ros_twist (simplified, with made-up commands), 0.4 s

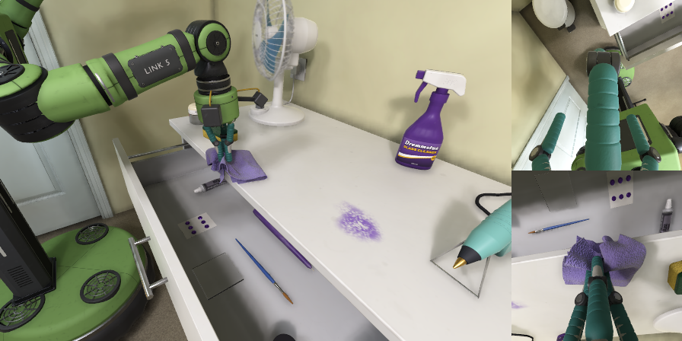R 465 -522 252, 10 -1 -99, -37 93 -5, 6. L 451 -30 561, 0 0 -100, 0 -100 0, 102. Camera 239 -963 515, 49 70 -52, 83 -56 3

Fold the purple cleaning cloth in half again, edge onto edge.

right_twist: {linear: {x: 0.008, y: 0.001, z: -0.053}, angular: {x: 0.01, y: 0.14, z: 0.00}}
right_gripper: {position: 0.022}
left_twist: {linear: {x: 0.000, y: 0.000, z: 0.000}, angular: {x: 0.00, y: 0.00, z: 0.00}}
left_gripper: {position: 0.102}
